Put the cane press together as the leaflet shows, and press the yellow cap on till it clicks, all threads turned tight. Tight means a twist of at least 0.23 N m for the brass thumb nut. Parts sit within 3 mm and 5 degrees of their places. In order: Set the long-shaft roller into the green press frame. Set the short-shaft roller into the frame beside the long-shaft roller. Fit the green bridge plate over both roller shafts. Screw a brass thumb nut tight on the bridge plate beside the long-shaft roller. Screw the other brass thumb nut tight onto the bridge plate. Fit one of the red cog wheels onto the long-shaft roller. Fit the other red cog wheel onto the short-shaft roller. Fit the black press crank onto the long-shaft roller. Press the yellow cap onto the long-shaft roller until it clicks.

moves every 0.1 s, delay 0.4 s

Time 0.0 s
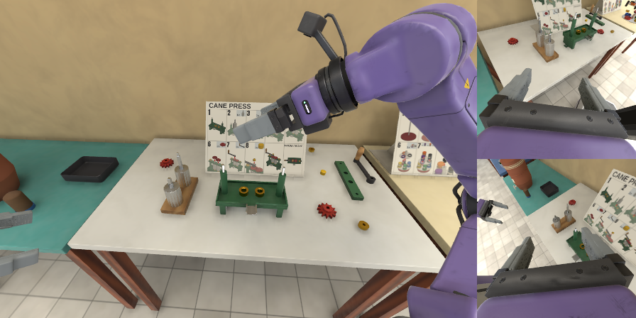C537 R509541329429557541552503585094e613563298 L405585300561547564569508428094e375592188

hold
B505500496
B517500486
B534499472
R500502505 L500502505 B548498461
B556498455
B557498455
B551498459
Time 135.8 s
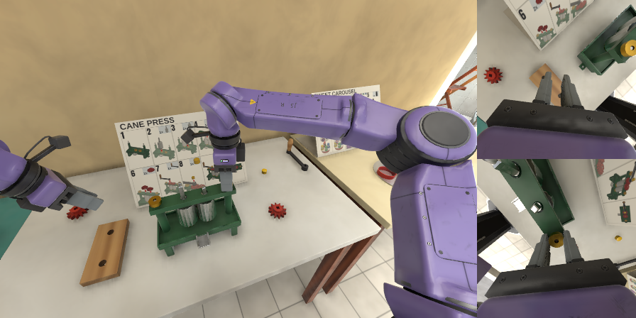C537 R495592340500600500519500598029e574541312 L414594327526589537582499443022e376555227

R499500499500581500500
R499500499499581500500
R499500499499580500500
R499500499499580500500
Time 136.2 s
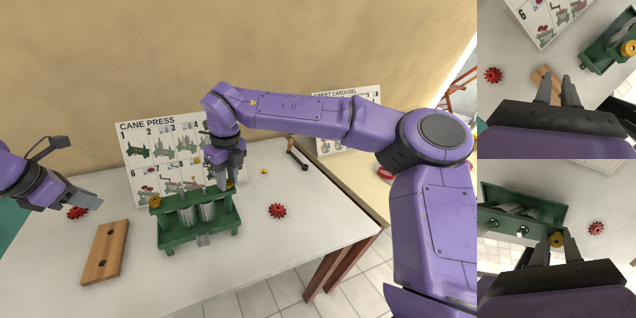C537 R495592341500600500585500553029e575543313 L414594327526589537582499443022e376555226

R499500499499580500500
R499500499500580500500
R499500499500580500500
R499500499500580500500
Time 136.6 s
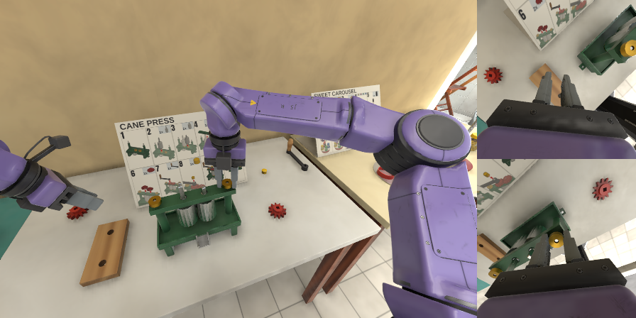C537 R495592341500600500599500483029e574543313 L414594327526589537582499443022e375555227

R499500499500580500500
R500500499500580500500
R500500499500580500500
R500500499500576500500
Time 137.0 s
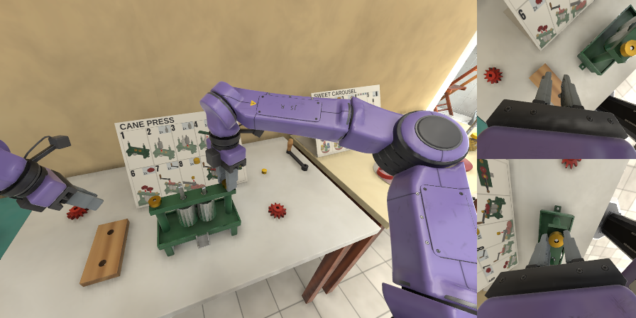C537 R495592340500600500546500411028e575544314 L414594327526589537582499443022e376555227

R500500499500557500500
R500500499500535500500
hold
hold
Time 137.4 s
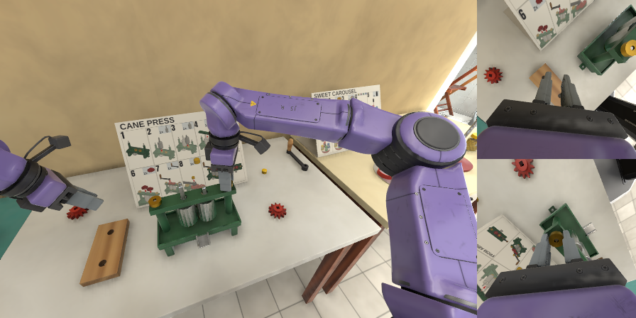C537 R495592340500600500467500406027e575545314 L414594327526589537582499443022e376555226

hold
hold
R500500499500499500511
hold
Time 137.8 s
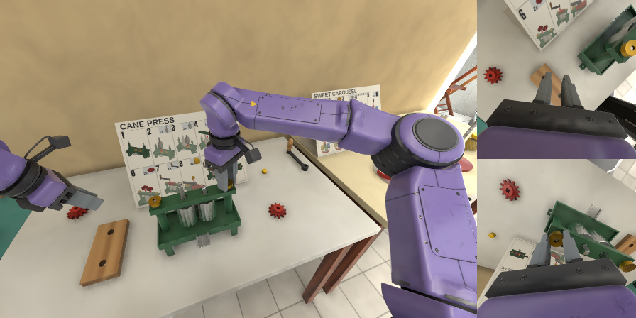C537 R495592340500600500440500420027e575545314 L414594327526589537582499443022e376555226

hold
hold
R500500500500496500500
R500499500500478500500
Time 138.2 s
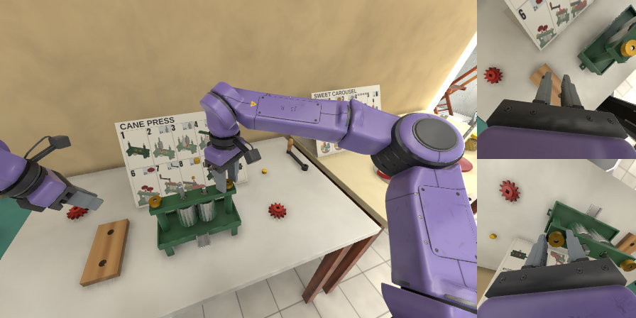C537 R495592340500600500440500420038e575545314 L414594327526589537582499443022e376555227

R500499500500457500500
R500499500500439500500
R500500500500430500500
R500500500500426500500
R500500500500424500500
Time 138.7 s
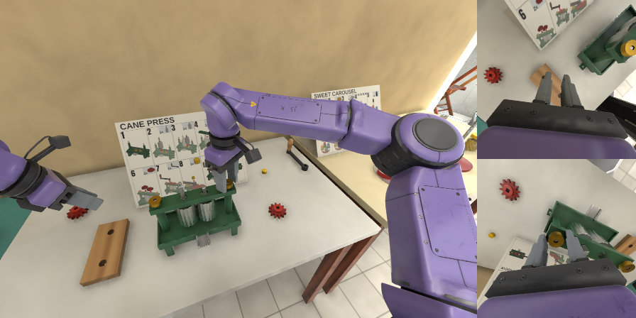C537 R495592340500600500443500418038e575545314 L414594327526589537582499443022e376555227

R500500500500424500500
R500500500500424500500
R500500500500424500500
R500500500500424501500
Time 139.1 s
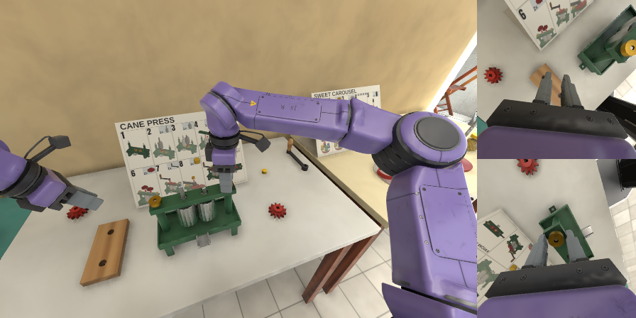C537 R495592340500600500515500401038e575544314 L414594327526589537582499443022e376555227

R500500500500424501500
R500500500500424501500
R500500500501424500500
R500500500501424500500
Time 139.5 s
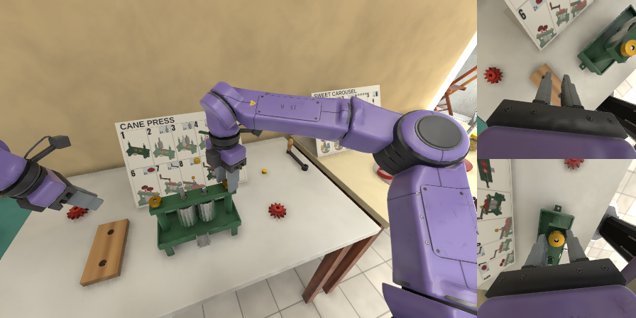C537 R495592340500600500581500441038e574543313 L414594327526589537582499443022e376555227

R500500500501424500500
R500499500500424500500
R500499500500424500500
R500499500500424500500
